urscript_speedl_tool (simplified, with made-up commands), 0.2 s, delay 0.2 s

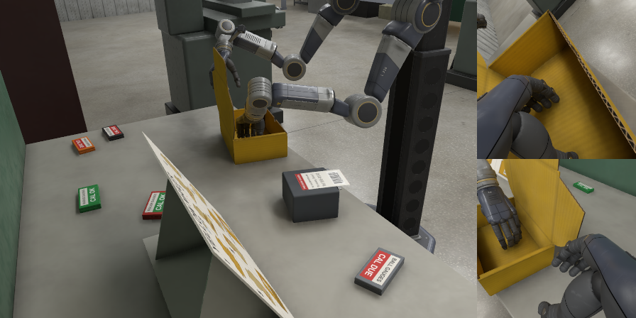R -52 444 1435, 38 86 -34, -63 -2 -77, 52, tips 15 13 124, 21 80 125, 4 80 125, -13 81 122, -28 83 110. L 19 563 1191, -2 100 1, 25 1 -97, 74, tips 15 -2 124, 21 -90 125, 4 -90 125, -13 -91 121, -27 -92 108. Base. Camera 1380, -3 46 89, 100 6 0

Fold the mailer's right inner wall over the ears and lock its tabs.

right: speedl(in_tool([-0.045, 0.102, -0.020, -0.43, 0.34, 0.47]), a=5)
right: rq_move(108)
right: set_thumb([-0.001, -0.005, 0.000])
right: set_index([0.000, 0.006, 0.000])
right: set_middle([0.000, 0.000, 0.000])
right: set_ring([0.000, 0.007, 0.000])
right: set_little([0.000, 0.000, 0.000])
left: speedl(in_tool([0.007, -0.045, -0.071, 0.05, 0.06, -0.01]), a=5)
left: rq_move(84)
left: set_thumb([0.003, -0.030, -0.001])
left: set_index([-0.001, 0.019, 0.000])
left: set_middle([0.000, 0.014, -0.004])
left: set_ring([0.000, 0.016, 0.000])
left: set_little([0.002, 0.015, 0.007])
set_base([0.000, 0.000, 0.00])
